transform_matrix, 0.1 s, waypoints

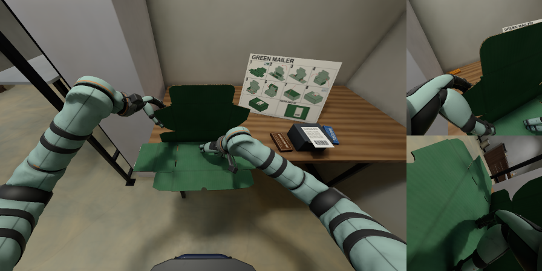R 538 -42 794, 32 -16 -94, 34 94 -5, 81, tips 13 -10 103, 16 91 103, 4 90 105. L 568 139 975, 4 -54 -84, -100 -2 -4, 66, tips 13 0 104, 18 -79 106, 4 -78 105. Base. Head 0 34. Camera 200 0 1279, 68 0 -73, 0 -100 0
right matrix: -0.887 0.338 0.316 0.538 0.301 0.940 -0.160 -0.042 -0.351 -0.047 -0.935 0.794; gripper: 0.081; thumb: 0.013 -0.010 0.103; index: 0.016 0.091 0.103; middle: 0.004 0.090 0.105
left matrix: -0.005 -0.999 0.039 0.568 -0.844 -0.017 -0.536 0.139 0.537 -0.035 -0.843 0.975; gripper: 0.066; thumb: 0.013 0.000 0.104; index: 0.018 -0.079 0.106; middle: 0.004 -0.078 0.105
base: 0.000 0.000 0.000
head: -0.002 0.595

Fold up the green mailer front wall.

right matrix: -0.977 0.178 0.115 0.546 0.173 0.983 -0.055 -0.046 -0.123 -0.034 -0.992 0.788; index: 0.020 0.085 0.105; middle: 0.004 0.091 0.105
left matrix: 0.001 -0.988 0.154 0.658 -0.953 -0.048 -0.300 0.138 0.304 -0.147 -0.941 0.965; index: 0.018 -0.078 0.106
head: 0.006 0.594
